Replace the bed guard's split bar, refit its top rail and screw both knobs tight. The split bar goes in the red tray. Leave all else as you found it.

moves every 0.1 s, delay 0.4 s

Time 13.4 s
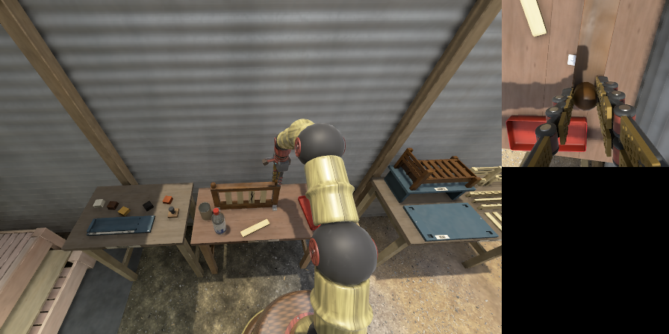C547 R532715419500600499464501593026e537580337

R500498500501442500500
R500498500501443500500
R499498500501443500500
R499499500501442500500
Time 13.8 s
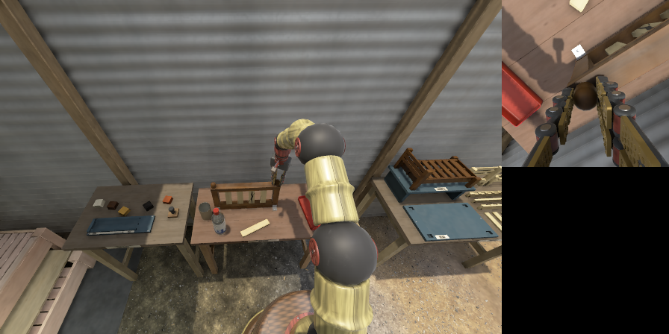C547 R532715419500600499407500536026e537580337

R499498500501442500500
R499498499501442500500
R499498499501443500500
R499498499501443500500
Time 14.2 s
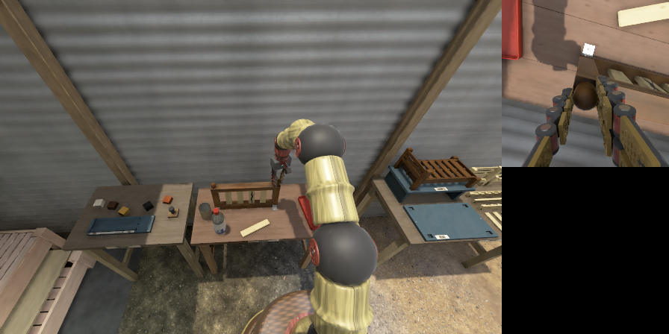C547 R533715419500600499406500465026e537580337

R499498499501442500500
R499499499501442500500
R499499499501442500500
R499498499501443500500
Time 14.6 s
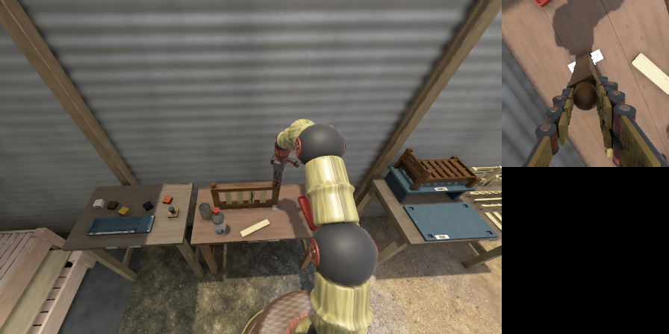C547 R532714419500600499473499404026e537580336

R499498499501443500500
R499498499501444500500
R499498498501453500500
R499499498501465500510
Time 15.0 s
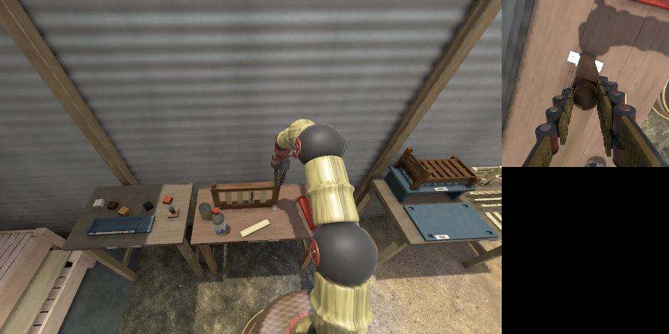C547 R532714419500600499554499416026e537581336

R500499498501481500500
hold
hold
R500499499500503501500
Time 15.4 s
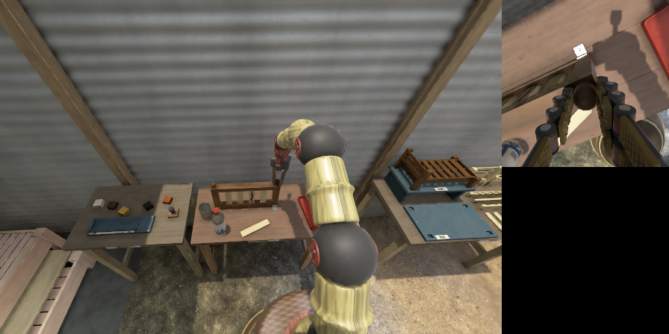C547 R532714419500600499596500472026e537581336

R500499499500509501500
R500499499500518501500
R500498499500534500500
R500497499500549500500
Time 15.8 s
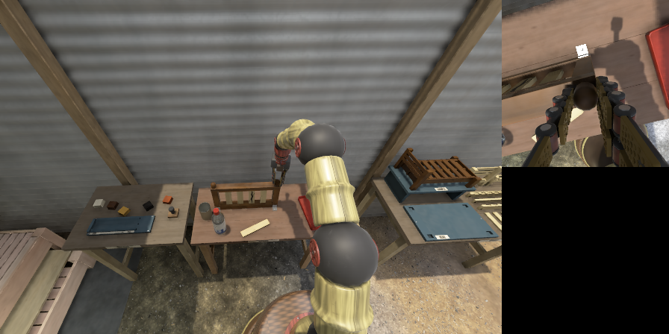C547 R533714419500600500599500483026e537580336

R500497499500556500500
R501498499500558501500
R501499499500558500500
R501499499500558500500
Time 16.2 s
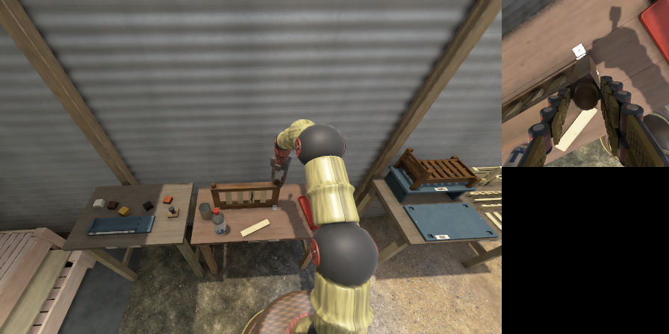C547 R532715419500600499586500449037e537581336

R500498499500557500500
R500498499500557501500
R500498499500558501500
R501498499500558500500
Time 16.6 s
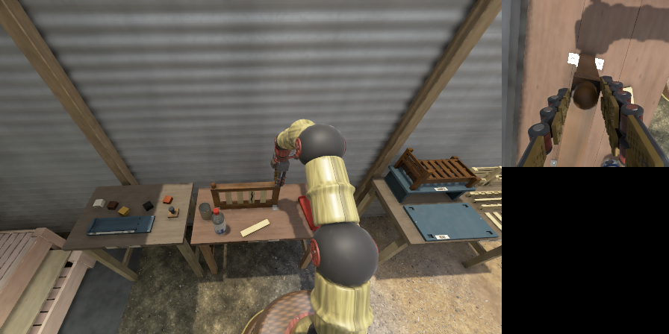C547 R532715419500600500520500402036e537580336

R501498499500557500500
R500498499500557500500
R500499499500558501500
R500499499500558501500
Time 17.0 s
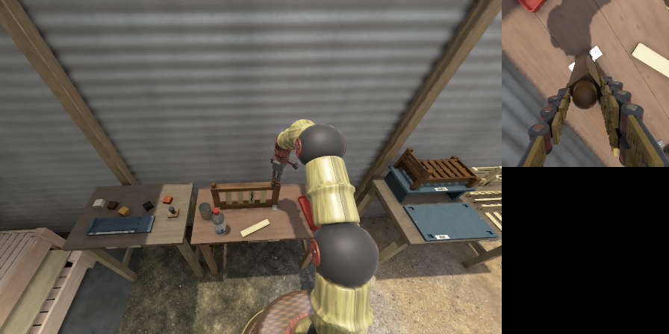C547 R532714419500600500441500420036e537580336

R501498499499558501500
R501498499499557500500
R501498499500557500500
R500499498500558500500
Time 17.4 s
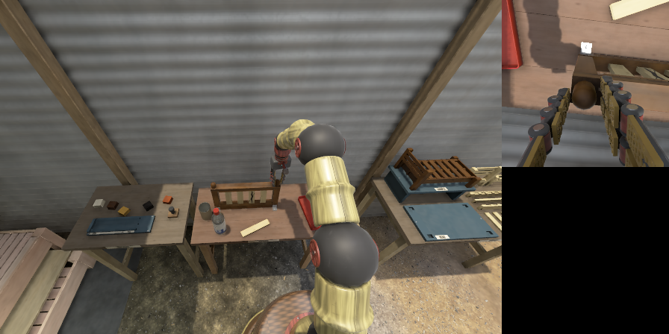C547 R532715419500600500401500490036e537580336

R500498499500558501500
R500498499500558501500
R501498499500558500500
R501498499500557500500
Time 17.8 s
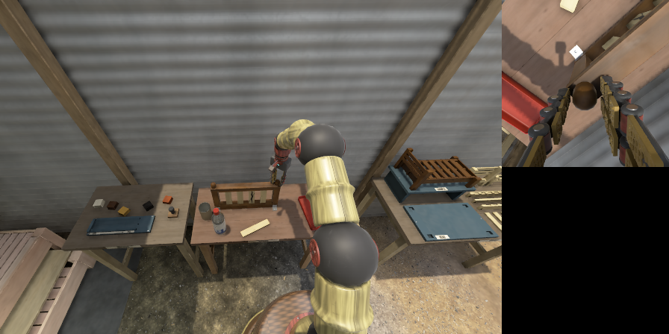C547 R532715419500600500425500566036e537581336

R500498499500557500500
R500498499500558501500
R500498499500558501500
R501498499500556500500
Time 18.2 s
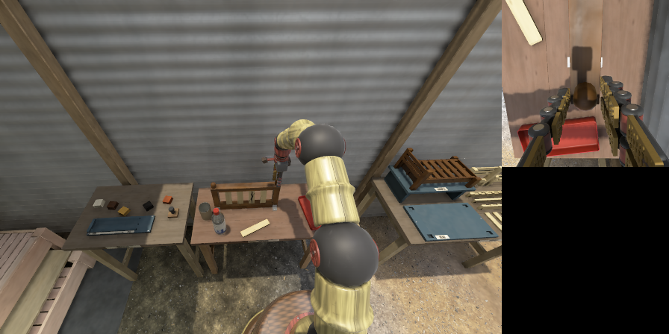C547 R532714419500600500500500600036e537581336

R501498499500549500500
R500499499500539500480
R500499499500523500500
R500498499500509500500
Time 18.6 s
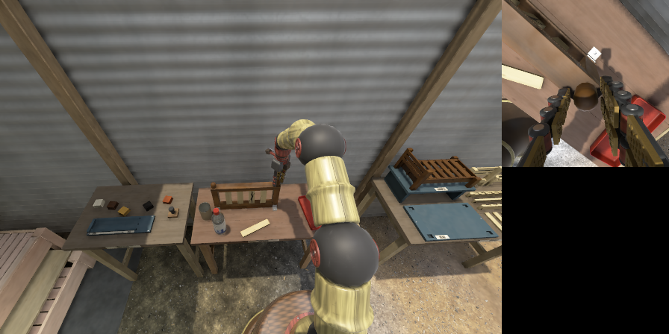C547 R532714419500600500574501568036e537581336

hold
hold
hold
hold
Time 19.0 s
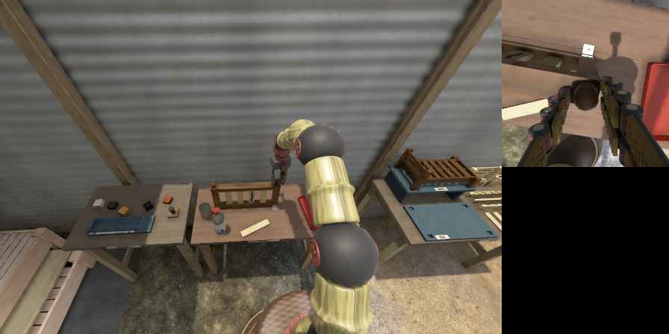C547 R532715419500600500596500527036e537581336

hold
hold
R500499498500489500500
R500499498500475500500
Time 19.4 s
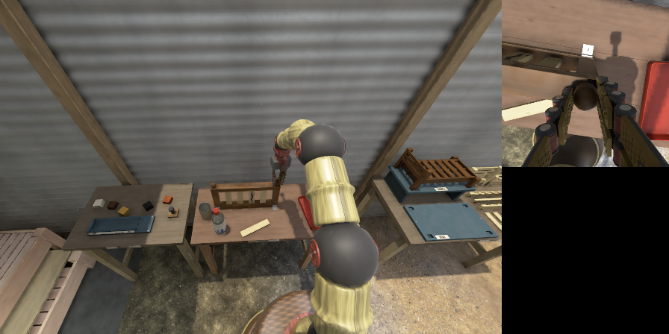C547 R532714419500600500596500526027e537581336

R500499498501460500500
R500499498501449500500
R500499499501444500500
R500499499501443499500
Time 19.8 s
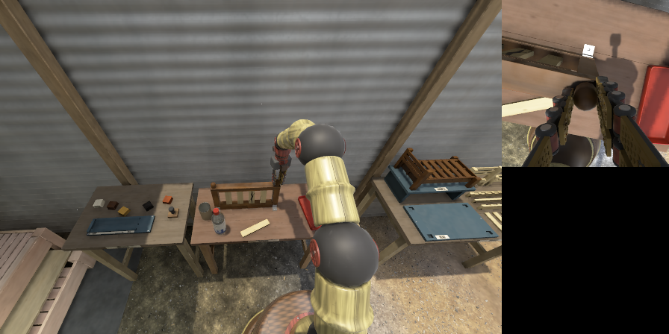C547 R532714419500600500593500537026e537581336

R501499499501442499500
R500499499501442499500
R500499499501442499500
R500499500501442500500
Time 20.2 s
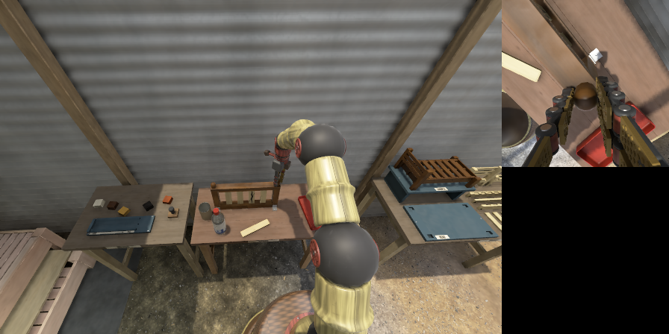C547 R532714419499600499545501589026e537581336

R500499500501442500500
R500499500501443500500
R500499500501443500500
R500499500501442500500
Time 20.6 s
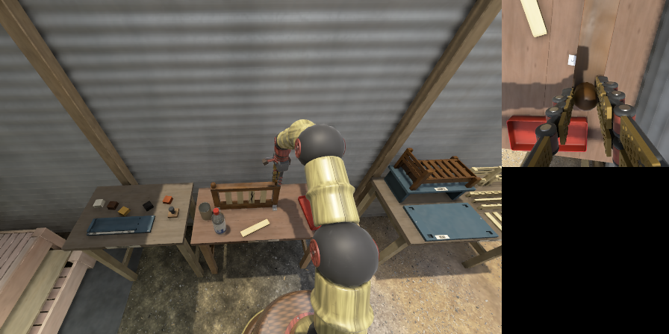C547 R532714419500600499464501593026e537581336

R500498500501442500500
R499498500501442501500
R499499500501442501500
R499499500501442501500
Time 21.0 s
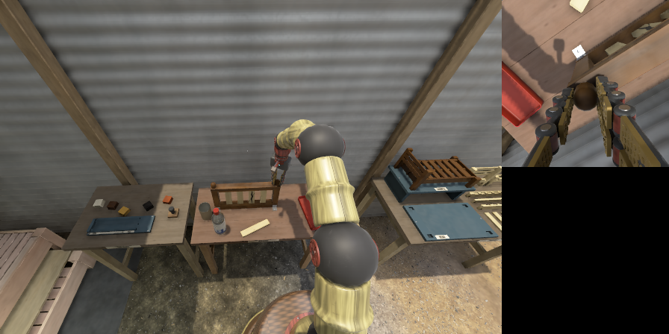C547 R532714419500600499407501536026e537581336

R499499500501443501500
R499499500501443501500
R499498499501442501500
R499498499501442500500
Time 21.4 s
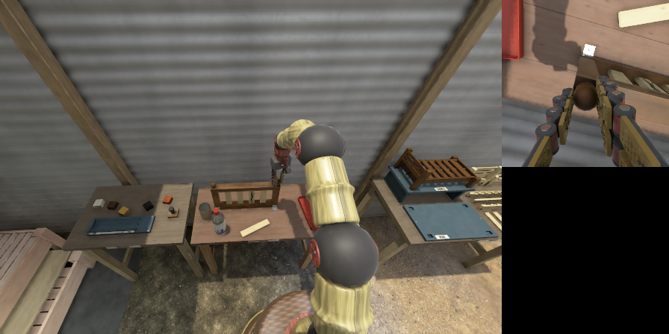C547 R533714419501600499411500455026e537581336

R499499499500442500500
R499499499500442500500
R499499499501443500500
R499499498501443500500
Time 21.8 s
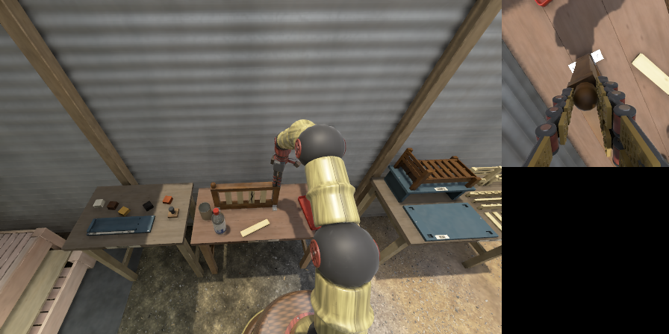C547 R533714419500600500473500404026e537581336

R499498498501442500500
R499498498501444500500
R499499498501453500500
R499499498501465500510
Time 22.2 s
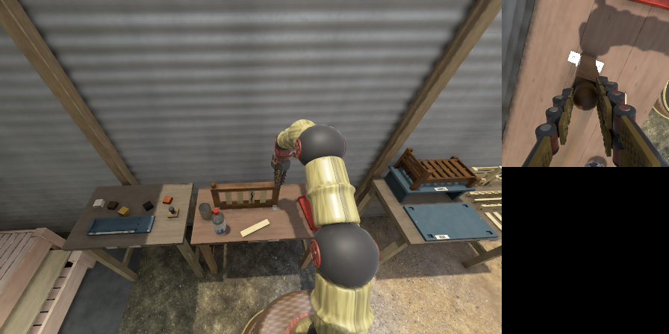C547 R533714420500600500553500415026e537581336

R500499498500481500500
hold
R500499498500500500500
R500499498500503500500
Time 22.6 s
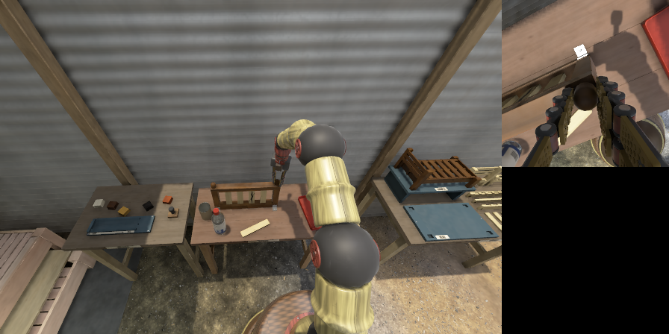C547 R532714419500600500596500473026e537581335

R500498498500509500500
R500498499500518500500
R500498499500534500500
R500498500500549500500
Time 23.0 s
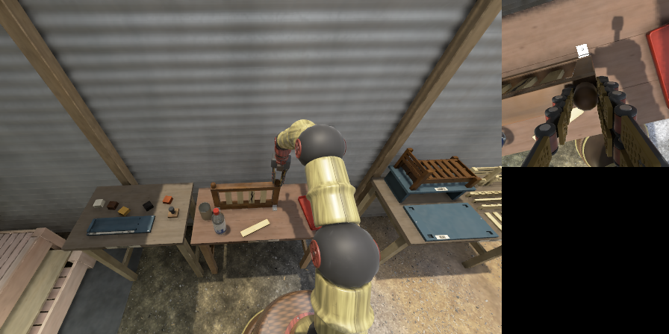C547 R532714419500600500598500483030e537581336

R501498500500556501500
R501499499500557501500
R501499498500557500500
R500498499500558500500
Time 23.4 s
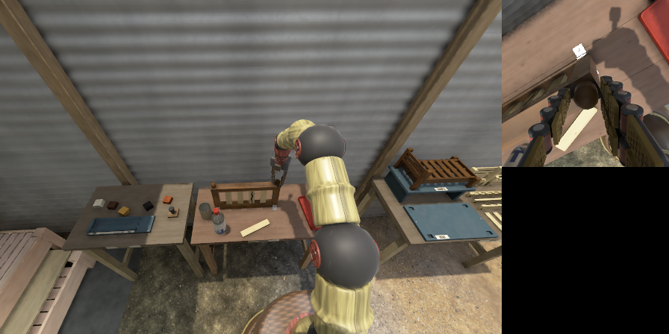C547 R532714419500600500586500449036e537581336

R500498499500558500500
R500498499500558500500
R501498499500557501500
R501498499500557501500
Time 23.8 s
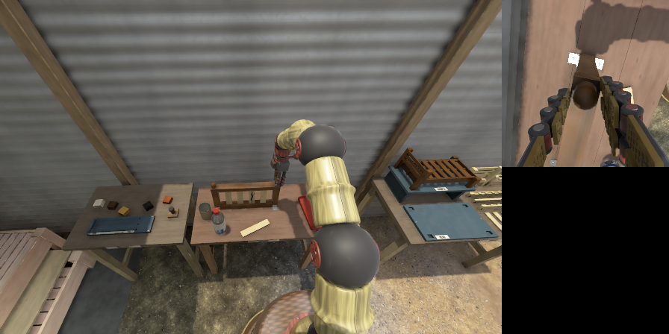C547 R532714419500600500520500402036e537581336

R501499499500558501500
R500499499499558500500
R500498499499558500500
R500498499500558500500
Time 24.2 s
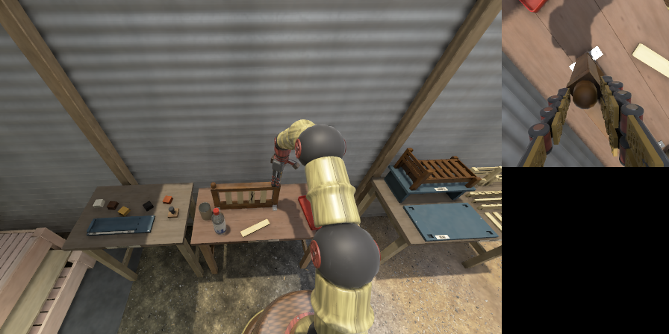C547 R533714419500600500441500419036e537581335

R501498499500557501500
R501498498500557501500
R501498499500558500500
R500499499500558500500
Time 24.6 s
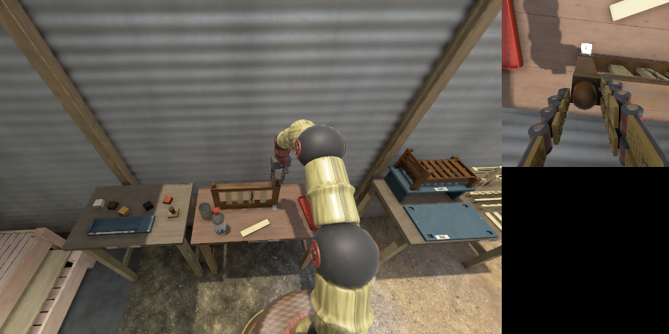C547 R532714419500600499401500490036e537581336

R500499499500558501500
R500498499500557501500
R501498499500557500500
R501498499500558500500
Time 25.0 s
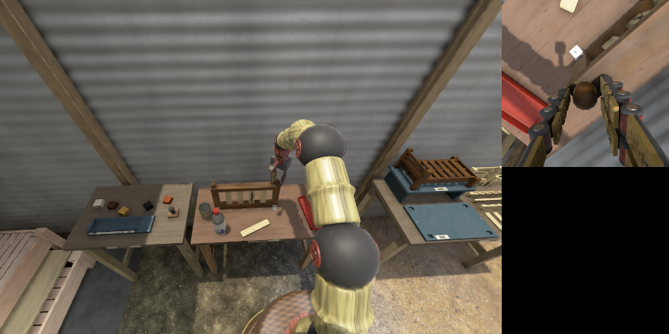C547 R532714419500600500426500567036e537581336

R500498498500558501500
R500498499500558501500
R500498499500557500500
R501499499500556500500
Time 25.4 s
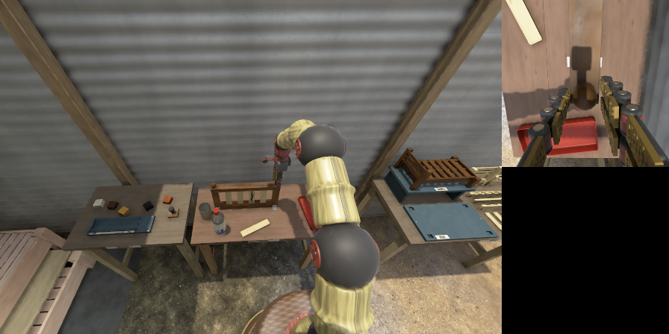C547 R532714419500600500499500600036e537581336

R500499499500549500500
R500498499500539501480
R500498499500523501500
R501498498500510500500
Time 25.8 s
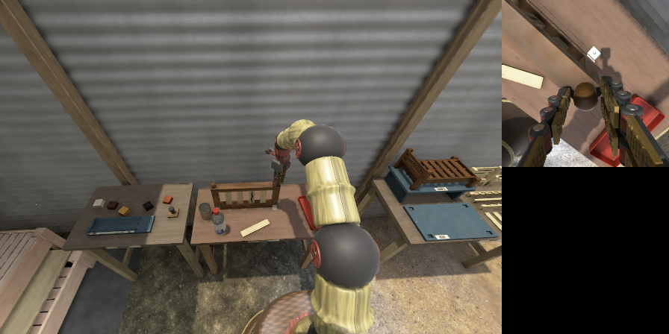C547 R532714419500600500573500568036e537581336

hold
hold
hold
hold
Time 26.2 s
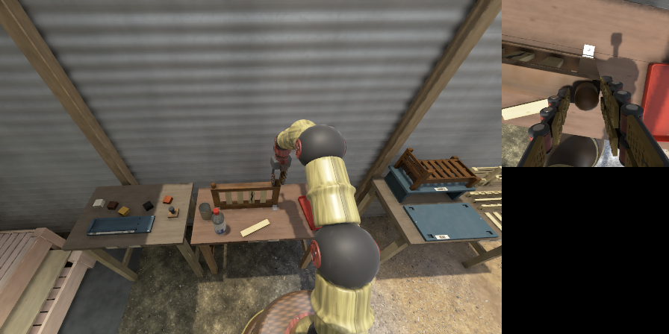C547 R532714419499600500596501527036e537581335

hold
hold
R500498499500488500500
R500498499500475500500
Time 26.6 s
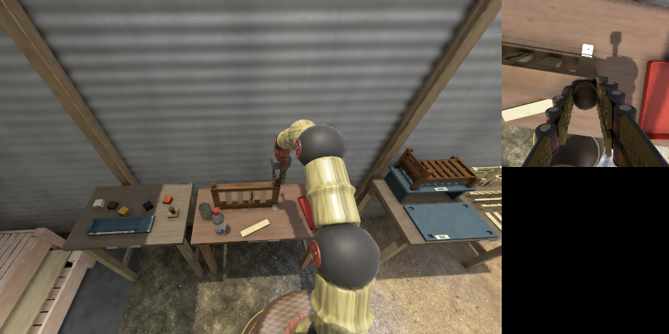C547 R532714419500600500597500526027e537581335

R500498499500460500500
R500498499500449500500
R500498499500443500500
R500498499501442500500
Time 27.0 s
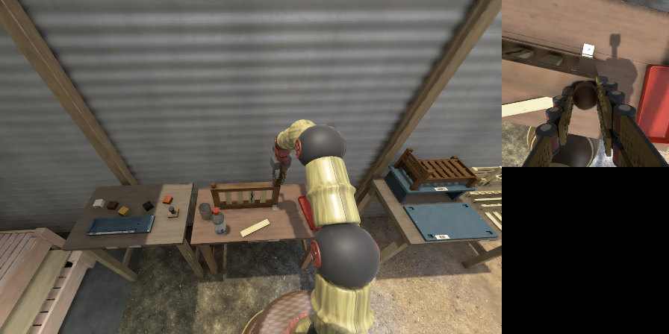C547 R532714419500600500595500532026e537581335

R499498499501443500500
R499498499501443500500
R499498499501442500500
R499498499501442500500
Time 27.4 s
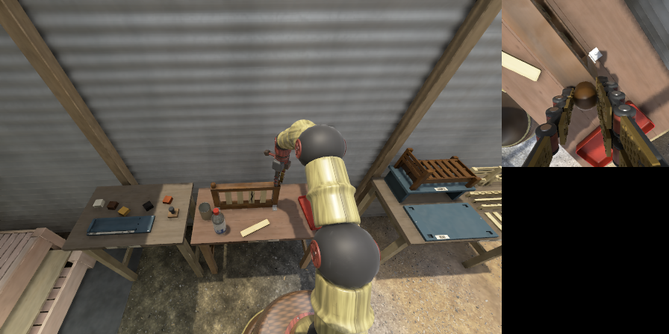C547 R532714419500600499545501589026e537581336

R499498499501442500500
R499498499501442500500
R499498499501442500500
R499498499501443500500
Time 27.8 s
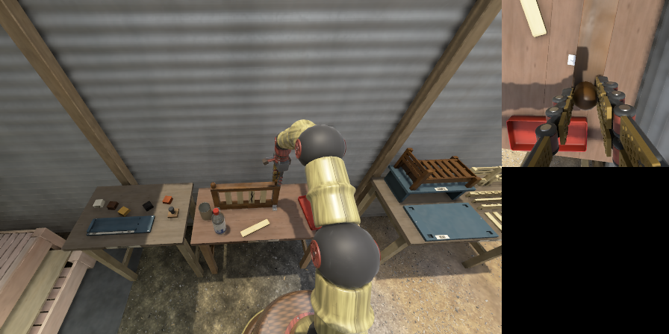C547 R532714419500600499464501593026e537581335

R499498499501443500500
R499498499501442500500
R499498499501442500500
R499498499501442500500
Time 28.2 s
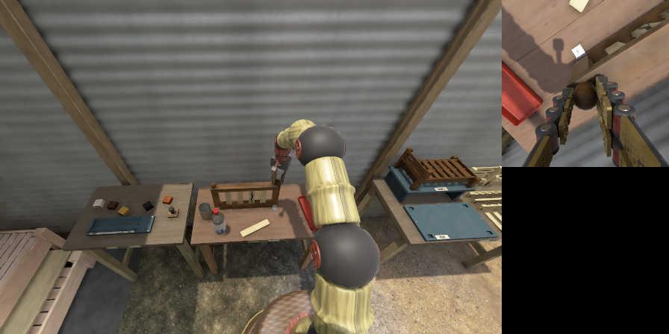C547 R532714419500600499407500536026e537581336

R499498499501442500500
R500498499501442500500
R500498499501443500500
R500498499501443500500
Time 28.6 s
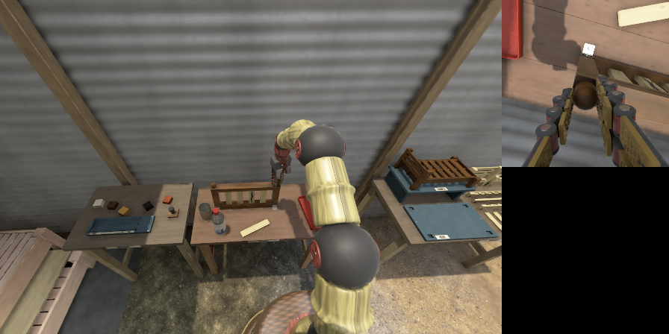C547 R532714419500600499406500465026e537581335

R499498499501442500500
R499498499501442500500
R500498499501442500500
R500498499501442500500
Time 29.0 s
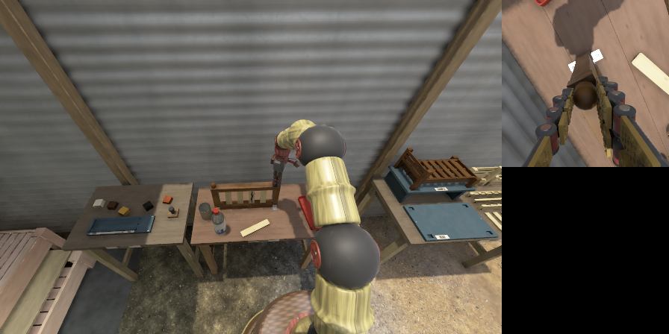C547 R533714419500600499473499404026e537581335

R500498499501443500500
R500498499501444500500
R500498499501453500500
R500498499501465500511
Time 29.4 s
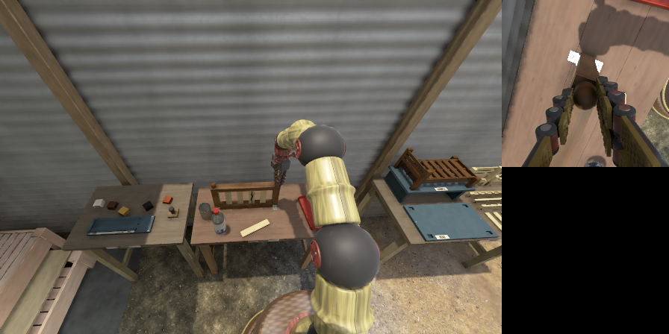C547 R532714419500600499554499416026e537581335

R500498499501481500500
hold
R500498499501500501500
R500498499501503501500
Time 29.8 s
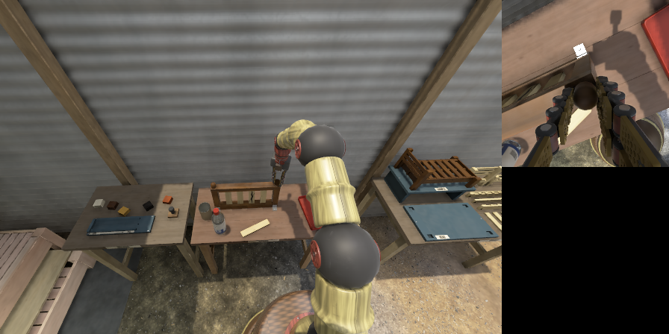C547 R533714419500600499596500473026e537581335

R501498499500509500500
R501498499500518500500
R500499499500534500500
R500499499500549500500
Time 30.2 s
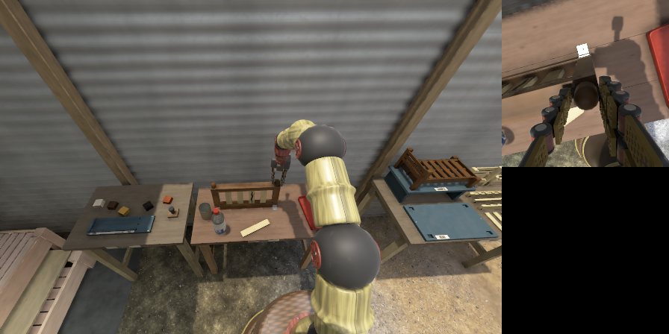C547 R532714419500600500598500483037e537581335

R500498499500556500500
R501498499500557501500
R501498499500557501500
R501498499500558501500
